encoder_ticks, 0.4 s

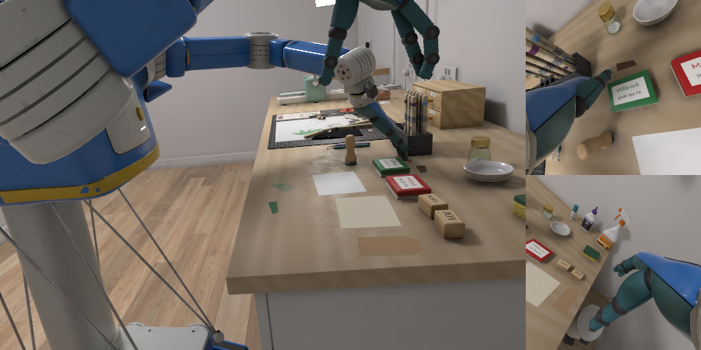R joints 65 63 -32 112 65 -97 52, 576 -204 263, 0 0 -100, 100 0 0, 96, tips 15 -12 123, 21 106 124, 4 106 125. L joints 73 56 -75 88 72 -77 80, 620 201 25, -31 -18 -93, -81 -47 36, 30, tips 55 -104 74, 27 -141 100, 5 -156 98. Torso joints 472. Camera 510 -708 307, -16 93 -32, 99 13 -10
2791,2763,1689,3320,2788,939,2638,96,15,-12,123,21,106,124,4,106,125,2878,2682,1190,3049,2873,1171,2959,30,55,-104,74,27,-141,100,5,-156,98,472

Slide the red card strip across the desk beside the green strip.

2793,2762,1687,3318,2788,939,2637,96,15,-12,123,21,106,124,4,106,125,2830,2789,1207,3106,2901,1211,2845,28,55,-104,74,26,-143,97,4,-152,104,471
